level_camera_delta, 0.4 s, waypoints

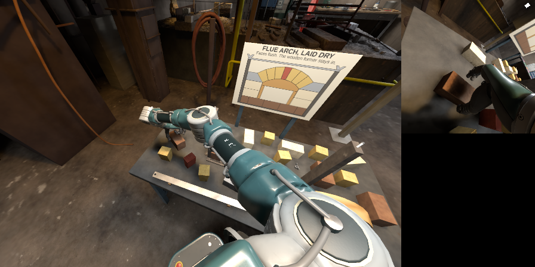R -147 608 522, 10 98 -14, 80 0 60, 76, tips 15 1 124, 23 92 125, 7 92 125, -10 41 66, -22 39 59. Base. Camera 684, 0 75 66, 100 0 0

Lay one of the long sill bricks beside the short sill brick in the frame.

R500528500501501500486t500508500i500493500m500492500r500500500l500500500 B500500500
